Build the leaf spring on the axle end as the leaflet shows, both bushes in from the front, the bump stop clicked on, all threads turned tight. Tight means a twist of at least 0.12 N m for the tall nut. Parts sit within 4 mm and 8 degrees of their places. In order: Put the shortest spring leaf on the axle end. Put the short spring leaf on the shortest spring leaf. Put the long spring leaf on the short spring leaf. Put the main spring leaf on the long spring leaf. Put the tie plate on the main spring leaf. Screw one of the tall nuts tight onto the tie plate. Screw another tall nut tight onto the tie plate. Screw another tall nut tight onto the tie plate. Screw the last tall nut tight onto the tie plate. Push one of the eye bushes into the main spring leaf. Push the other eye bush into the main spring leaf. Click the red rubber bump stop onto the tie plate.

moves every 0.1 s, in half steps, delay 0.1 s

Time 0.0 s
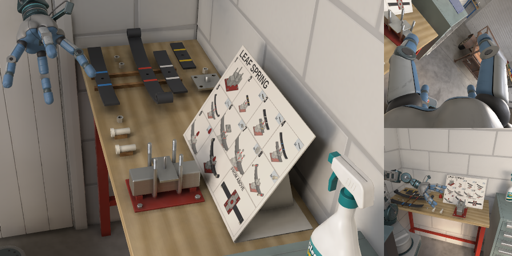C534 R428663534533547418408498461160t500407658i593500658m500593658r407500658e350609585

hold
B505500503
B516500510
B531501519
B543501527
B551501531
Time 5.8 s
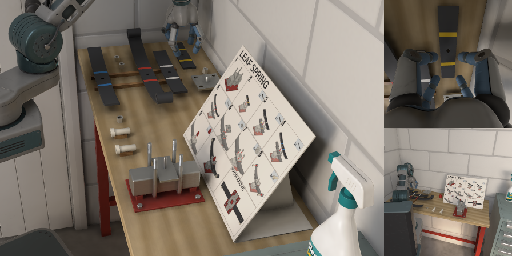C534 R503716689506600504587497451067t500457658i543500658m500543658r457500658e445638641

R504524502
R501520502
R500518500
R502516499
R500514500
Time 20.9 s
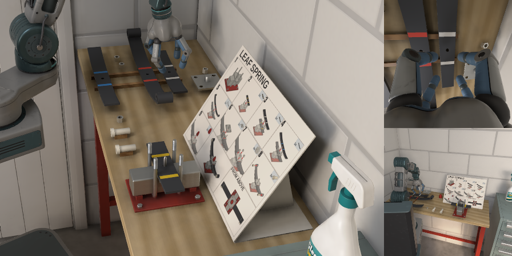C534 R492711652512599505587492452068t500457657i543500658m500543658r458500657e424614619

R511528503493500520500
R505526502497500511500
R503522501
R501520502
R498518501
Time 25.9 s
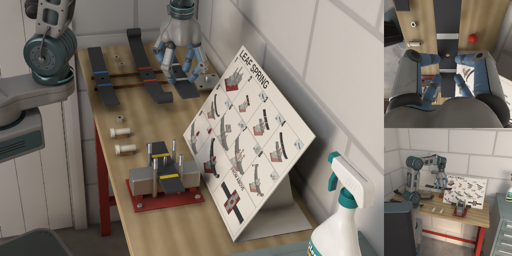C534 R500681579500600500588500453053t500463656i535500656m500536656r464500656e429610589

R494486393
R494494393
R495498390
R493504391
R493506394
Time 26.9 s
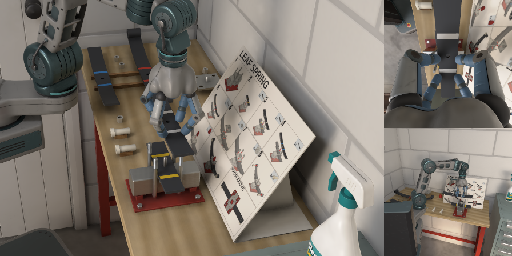C534 R498683522501600501588500452053t500463656i535500656m500536656r464500656e439613564

R497520451
R497520467
R498516480
R497508495
hold
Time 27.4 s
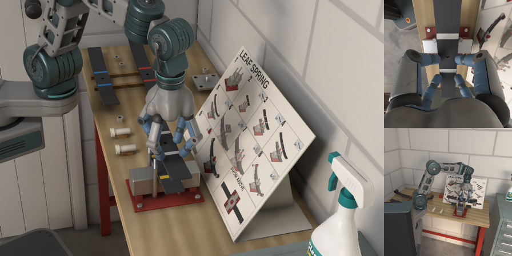C534 R497690510501600500588500452053t500463656i535500656m500536656r464500656e442615556

hold
hold
hold
R500502500504500502500
R501508502
R500514500504500502500
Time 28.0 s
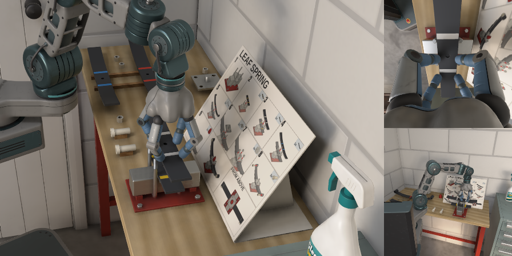C534 R497691510500600501588501452053t500463656i535500656m500536656r464500656e442615556

R498516501
R498518501
R498520501
R498520501
R498520501
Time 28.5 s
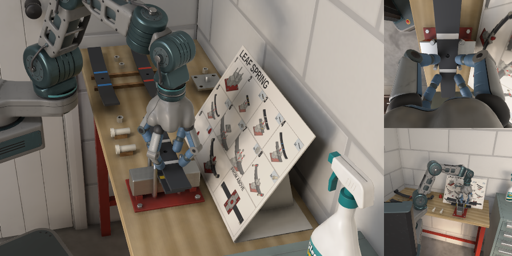C534 R497697510499600502588501452053t500463656i535500656m500536656r464500656e443616554

R498522501
R498520501
R498516501
R498512501
R500510500
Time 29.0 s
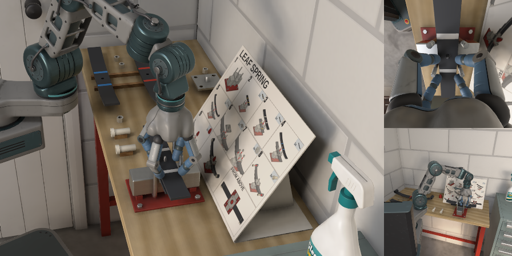C534 R497703510499600502588501452053t500463656i535500656m500536656r464500656e445617554

R500508500
hold
hold
R500496500
hold
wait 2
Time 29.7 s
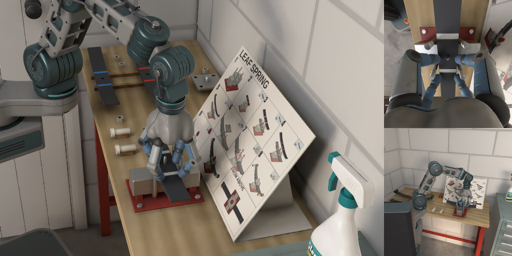C534 R497705510499600502588501452053t500463656i535500656m500536656r464500656e445617554

R500500500500500500500
Rt500526488i459500477m500459477r541500477
Rt500512497i480500493m500480493r520500493
Rt500498501i502500500m500501500r499500500
Rt500495502i507500502m500506502r494500502
Rt500494502i508500502m500507502r493500502
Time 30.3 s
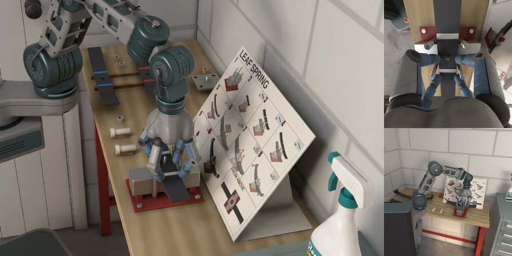C534 R497705510500600501588501452053t500463656i535500656m500536656r464500656e445617554

Ri506500501
Rt500499500i502500500m500502500r498500500
R500494500
R498482501
R498468501
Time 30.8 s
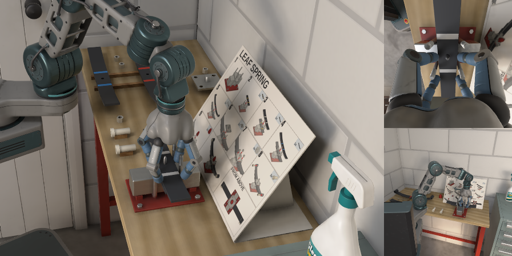C534 R497705510499600502588501452065t500458658i542500658m500542658r458500658e445617554

R498454501
R500448500t500499500i501500500m500502500r499500500
R500446500
R498448508499500498500t500499500
R489454529495500496500
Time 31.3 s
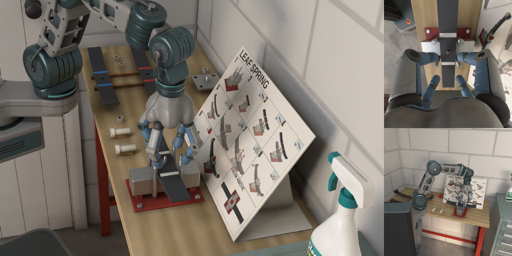C534 R497694510500600501588501452065t500458657i542500658m500542657r458500657e443615555

R481462557490500487500
R472472585483500478500
R465482600478500469500
R462490611477500463500
R461498617483500466500
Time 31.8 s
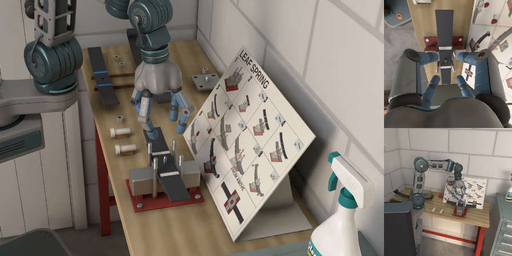C534 R492684526516598490586481453067t500457657i543500658m500543657r457500657e425609577

R461502621493498476500
R462504623502496487500
R463506622509498495500
R463508622513498499500
R463510622514496501500
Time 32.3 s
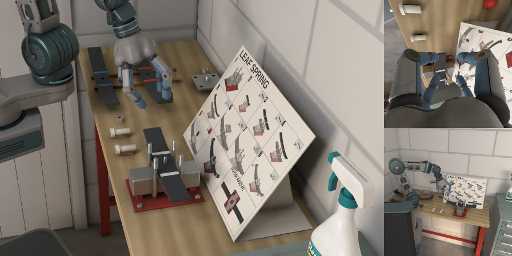C534 R483684558536592484581461456067t500457657i543500658m500543657r457500657e397612602

R461512621513496499500
R458516620513496499500
R453518619514496501500
R447520613515496503500e439508518
R437524607515496503500e441500529
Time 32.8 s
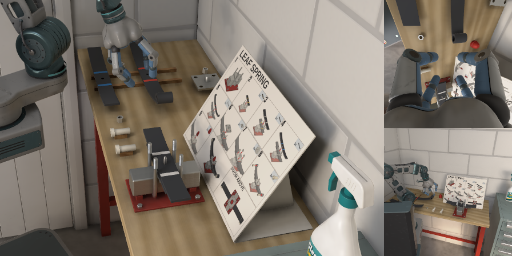C534 R472688590537593496582466453067t500457657i543500658m500543657r457500657e379616608

R429526602516496505500e445494533
R425528595516496507500e448488525
R420534589517496509500e449486515
R419536580517496509500e453486506
R425534570512496505500e452486493
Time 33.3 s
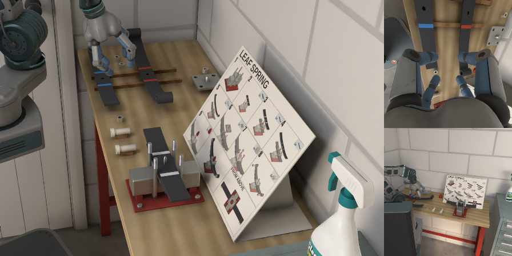C534 R453695618532594510584476452067t500457657i543500658m500543657r457500657e363614614

R439534558507498501500e460490482
R451532547506500499500e474486478
R467530535503500498500e489486481
R481528523e506490487
R492524514
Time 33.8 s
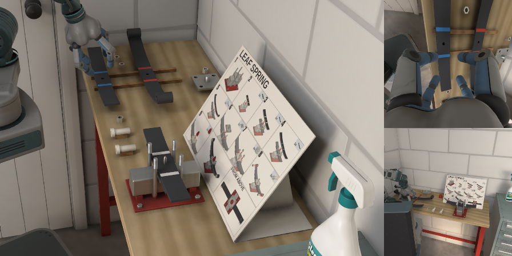C534 R438704632531593518585481451067t500457657i543500658m500543657r457500657e355610610

hold
hold
R500500500
hold
hold
hold
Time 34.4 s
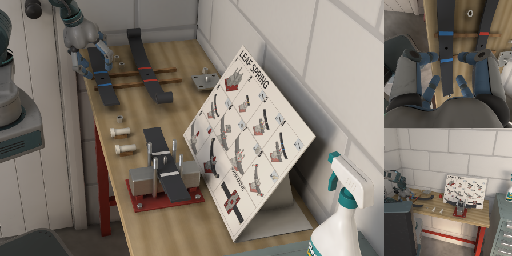C534 R437707634531593518585481451067t500457657i543500658m500543657r457500657e356610609

R510504506496500509500
R519510512490500519500
R524518514483500530500
R520522511479502535500
R515526510480502534500
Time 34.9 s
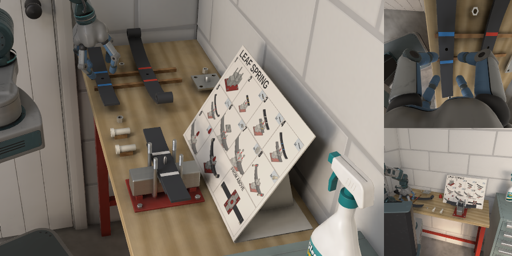C534 R440709636519598511587488452067t500457657i543500658m500543657r457500657e368608611

R512530509485500527500
R507532505492500514500
R503530501
R499524498
R500518500
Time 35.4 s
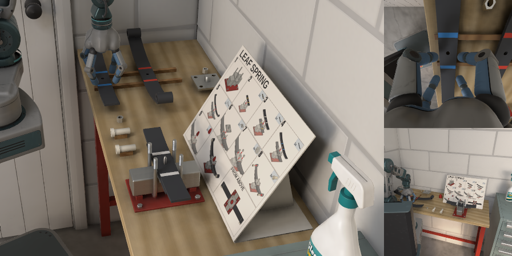C534 R442718637500600500588500452067t500457657i543500658m500543657r457500657e387610617

R500516500
R500516500
hold
R500504500
hold
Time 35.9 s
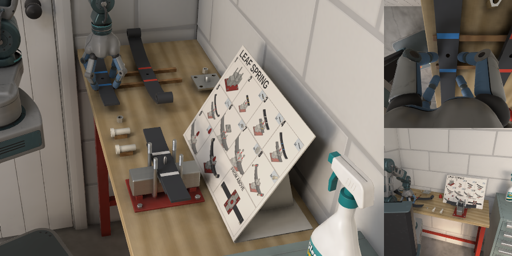C534 R442722637500600500588500452067t500457657i543500658m500543657r457500657e390610618

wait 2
Rt500503499i495500499m500495499r505500499
Rt500513496i479500494m500480494r520500494
Rt500505499i492500498m500493498r507500498
Rt500515496i478500492m500478493r521500493
R500504500t500516495i474500489m500475490r526500490
R500510500t500510497i483500494m500484495r517500495e500508504
R500514500t500518493i472500487m500473488r528500488
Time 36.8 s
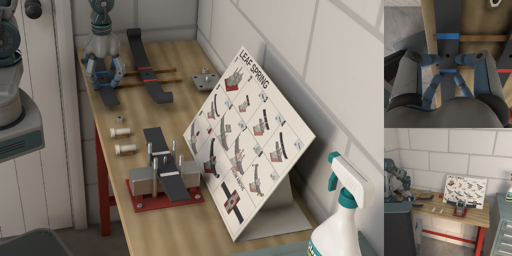C534 R442722637500600500588500452053t500464656i536500656m500536656r464500656e390610618

Rt500529486i456500474m500457475r544500475
Rt500532483i452500469m500453470r548500469
Rt500533483m500452470
hold
Ri451500468
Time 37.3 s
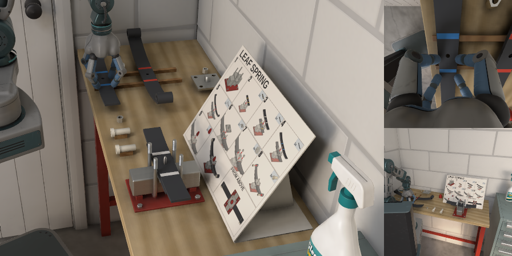C534 R442722637501600500588499452053t500464656i536500656m500536656r464500656e389611619

hold
R499512498
R499506498
R499498498
R500492500
R500484500
R502476499
R502472499
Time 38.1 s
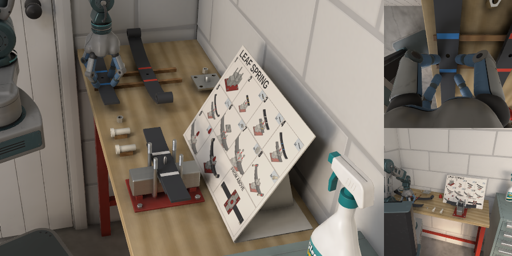C534 R442721637500600499588500452053t500464656i536500656m500536656r464500656e388611618

R505468493
R508454482
R518448462
R527446443
R536448426
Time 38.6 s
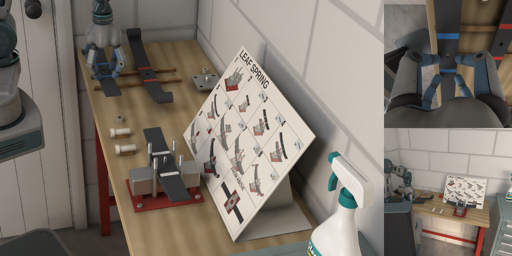C534 R444710632500600499588499453053t500464656i536500656m500536656r464500656e384610616

R541448415
R542452407
R545454405
R545456405
R545458405
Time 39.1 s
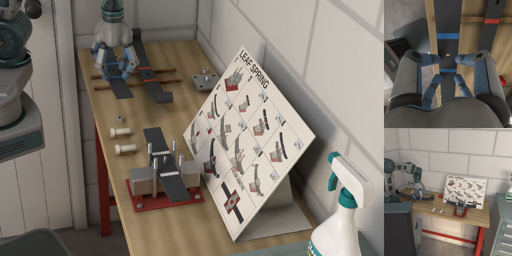C534 R455698608500600500588500453053t500464656i536500656m500536656r464500656e387609613

R544458404
R546460403
R546460403
R544462404
R544464404
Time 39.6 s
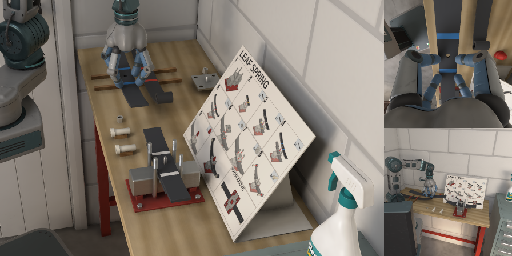C534 R467689583500600500588500453053t500464656i536500656m500536656r464500656e399609608

R546466403
R546470403
R545474401
R542480400
R542486400
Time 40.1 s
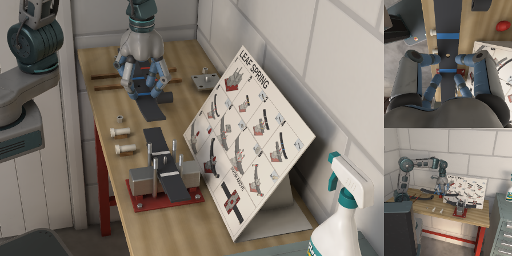C534 R479682557500600500588500453053t500464656i536500656m500536656r464500656e416611597

R541492398e565524433
R541498398e565528428
R540504397e563530425
R539508399
R534514407
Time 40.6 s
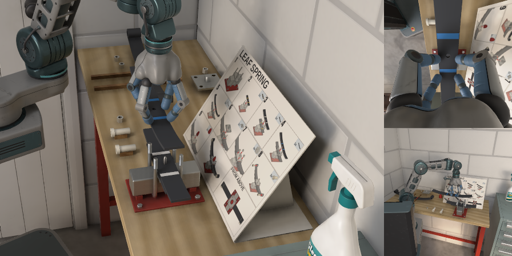C534 R490682530500600500588500453053t500464656i536500656m500536656r464500656e434617579

R530516419
R525518435502500499500
R518518451
R510518469
R505516484
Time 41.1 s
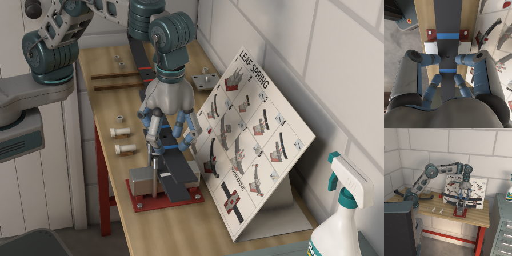C534 R497688511500600500588500453053t500464656i536500656m500536656r464500656e445624563

R502506495
hold
R498494501
hold
hold
R498498501504500500500
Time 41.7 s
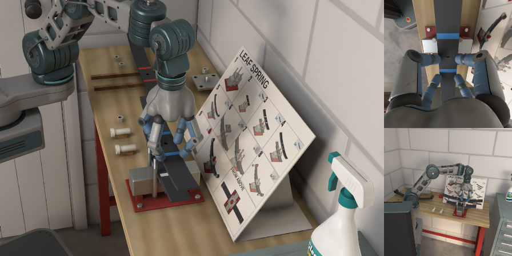C534 R497690510500600500588500453053t500464656i536500656m500536656r464500656e446625561

R497504502504502500500
R494510501
R497514502502500499500
R498516501
R498516501
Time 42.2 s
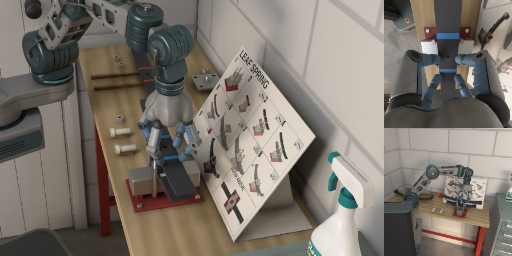C534 R497694510501600501588499452053t500464656i536500656m500536656r464500656e445625560

R498518501
R498518501
R500516500
R498516501
R498512501
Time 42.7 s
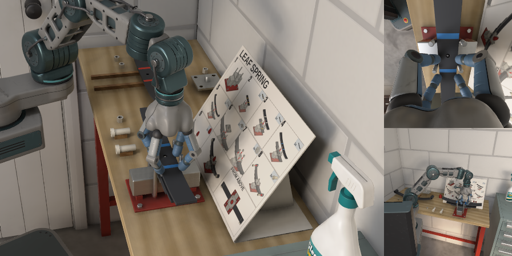C534 R497700510501600501588499452053t500464656i536500656m500536656r464500656e445626560

R498508501
R498506501
R498506501
hold
hold
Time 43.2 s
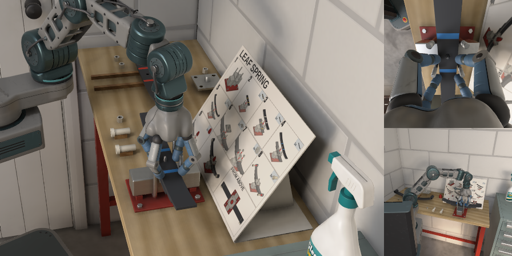C534 R497703510501600500588499452053t500464656i536500656m500536656r464500656e446627560

R500494500
hold
R500494500502500499500
hold
R500500500500500500500
